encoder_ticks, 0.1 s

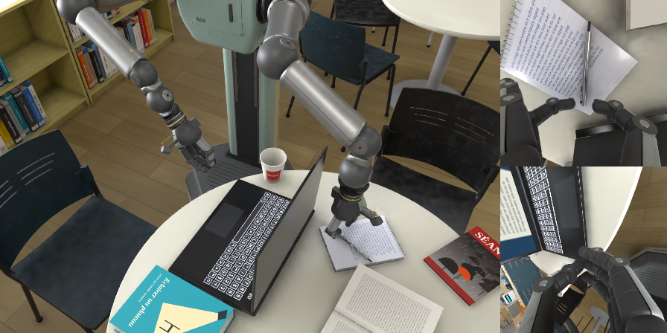R joints 100 11 -116 99 -26 4 -86, 495 167 108, 5 62 -79, -5 -78 -62, 0, tips 0 -8 144, 23 2 146, 0 6 148, -23 2 146. L joints 99 13 116 73 65 17 -20, 502 595 53, -1 1 -100, 92 -39 -1, 23, tips 0 21 129, 23 -99 132, 0 -19 130, -23 -103 129. Torso joints 642. Camera 1212 692 1014, -61 -33 -72, -46 89 -2
3181,2179,725,3175,1751,2089,1065,0,0,-8,144,23,2,146,0,6,148,-23,2,146,3174,2192,3366,2876,2785,2236,1821,23,0,21,129,23,-99,132,0,-19,130,-23,-103,129,642

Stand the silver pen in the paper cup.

3181,2179,725,3175,1751,2089,1065,0,0,-7,143,23,2,146,0,3,146,-23,2,145,3173,2192,3367,2875,2784,2235,1821,23,0,21,129,23,-103,128,0,-19,130,-23,-102,129,642
